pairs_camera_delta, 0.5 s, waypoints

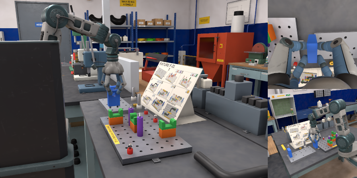R -107 11 1166, 1 97 23, 45 -21 87, 38, tips 0 -29 155, 27 0 155, 0 28 155, -28 0 156. Base. Camera 401, -1 -98 -22

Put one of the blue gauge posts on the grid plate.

position x=+0 y=+32 z=-94 rotation rx=-0.7 ry=+0.0 rz=+0.1 grip=-15 thumb thumb_x=+0 thumb_y=+9 thumb_z=-4 index index_x=-16 index_y=+0 index_z=-7 middle middle_x=+0 middle_y=-17 middle_z=-8 ring ring_x=+18 ring_y=+0 ring_z=-8 | base forward=+0 left=+0 turn_left=+0.0
